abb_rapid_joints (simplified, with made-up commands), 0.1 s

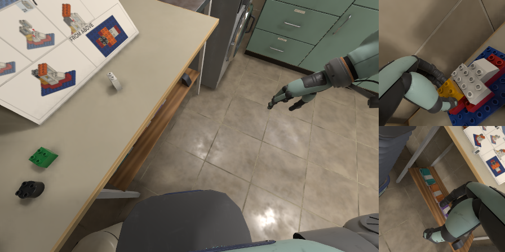R joints 28 111 -20 122 -57 61 99, 399 -300 893, -1 0 -100, 18 98 0, 32, tips 12 9 104, 13 69 105, 5 37 62. L joints 111 112 -99 94 95 -80 89, 496 612 958, 2 0 -100, -56 -83 -1, 26, tips 13 -18 105, 18 -57 105, 4 -57 105. Torso joints 142. Base. Camera 201 -8 1229, 43 -7 -90, -10 -99 3
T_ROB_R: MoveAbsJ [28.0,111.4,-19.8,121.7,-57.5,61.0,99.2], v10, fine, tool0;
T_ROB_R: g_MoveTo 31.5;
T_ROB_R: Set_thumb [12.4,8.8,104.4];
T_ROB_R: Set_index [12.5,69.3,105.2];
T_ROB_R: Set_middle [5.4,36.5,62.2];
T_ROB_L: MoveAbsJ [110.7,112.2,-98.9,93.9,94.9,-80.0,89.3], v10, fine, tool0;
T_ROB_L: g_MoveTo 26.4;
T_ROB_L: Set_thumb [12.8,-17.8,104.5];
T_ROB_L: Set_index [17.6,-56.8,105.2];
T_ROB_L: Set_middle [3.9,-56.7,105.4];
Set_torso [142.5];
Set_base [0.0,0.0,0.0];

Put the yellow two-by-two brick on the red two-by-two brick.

T_ROB_R: g_MoveTo 31.3;
T_ROB_R: Set_thumb [12.5,8.2,104.4];
T_ROB_R: Set_index [12.6,68.7,105.2];
T_ROB_R: Set_middle [5.4,36.6,61.7];
T_ROB_L: MoveAbsJ [110.0,111.9,-99.3,94.1,94.2,-78.9,89.7], v40, fine, tool0;
T_ROB_L: g_MoveTo 11.9;
T_ROB_L: Set_thumb [14.4,-34.8,100.5];
T_ROB_L: Set_index [17.3,-47.5,102.1];
T_ROB_L: Set_middle [3.7,-49.2,102.9];
Set_base [0.0,0.1,0.0];
